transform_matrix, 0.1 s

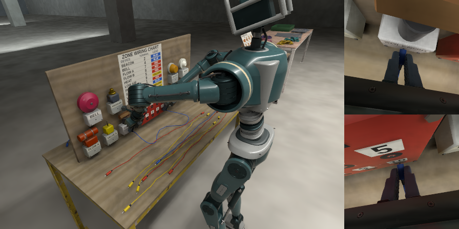R 606 -107 57, 49 -1 -87, 0 -100 1, 11. L 606 220 62, 49 0 -87, 1 -100 0, 11. Base. Camera -206 844 744, 53 -68 -51, -80 -60 -3
right matrix: 0.872 0.000 0.489 0.606 0.003 -1.000 -0.006 -0.107 0.489 0.007 -0.872 0.057; gripper: 0.011
left matrix: 0.873 0.010 0.488 0.606 0.009 -1.000 0.004 0.220 0.488 0.001 -0.873 0.062; gripper: 0.011
base: 0.000 0.000 0.000

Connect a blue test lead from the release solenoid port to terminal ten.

right matrix: 0.866 0.001 0.499 0.614 0.004 -1.000 -0.005 -0.108 0.499 0.006 -0.866 0.058; gripper: 0.000
left matrix: 0.864 0.009 0.503 0.612 0.009 -1.000 0.002 0.220 0.503 0.003 -0.864 0.062; gripper: 0.000
